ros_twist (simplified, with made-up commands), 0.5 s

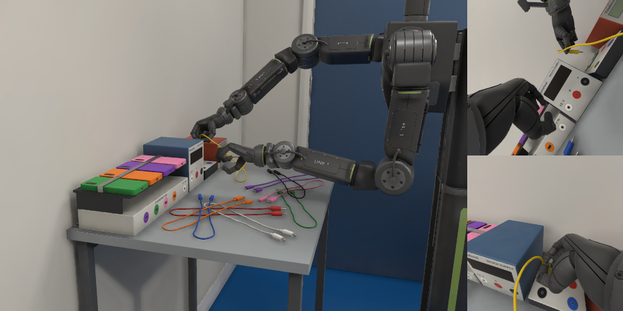R 685 26 940, 7 61 -79, 100 -6 5, 0, tips 14 31 90, 16 46 92, 5 37 56, -8 35 50, -18 33 46. L 570 172 907, 74 20 -64, -67 22 -71, 7, tips 15 -26 91, 15 -53 92, 5 -36 62, -9 -34 56, -18 -33 50. Base. Camera 175 1392 1255, 27 -93 -24, -96 -28 1

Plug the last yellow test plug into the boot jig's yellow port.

right_twist: {linear: {x: 0.053, y: 0.001, z: -0.028}, angular: {x: 0.38, y: -0.05, z: -0.74}}
right_gripper: {position: 0.000}
right_thumb: {thumb_x: 0.001, thumb_y: 0.003, thumb_z: 0.000}
right_index: {index_x: 0.000, index_y: 0.000, index_z: 0.000}
right_middle: {middle_x: 0.000, middle_y: 0.000, middle_z: -0.003}
right_ring: {ring_x: 0.000, ring_y: 0.003, ring_z: -0.002}
right_little: {little_x: 0.000, little_y: 0.002, little_z: -0.002}
left_twist: {linear: {x: 0.000, y: 0.000, z: 0.000}, angular: {x: 0.00, y: 0.00, z: 0.00}}
left_gripper: {position: 0.007}
left_thumb: {thumb_x: 0.000, thumb_y: 0.000, thumb_z: 0.000}
left_index: {index_x: 0.000, index_y: 0.000, index_z: 0.000}
left_middle: {middle_x: 0.000, middle_y: 0.000, middle_z: 0.000}
left_ring: {ring_x: 0.000, ring_y: 0.000, ring_z: 0.000}
left_little: {little_x: 0.000, little_y: 0.000, little_z: 0.000}
cmd_vel: {linear: {x: 0.000, y: 0.000}, angular: {z: 0.000}}
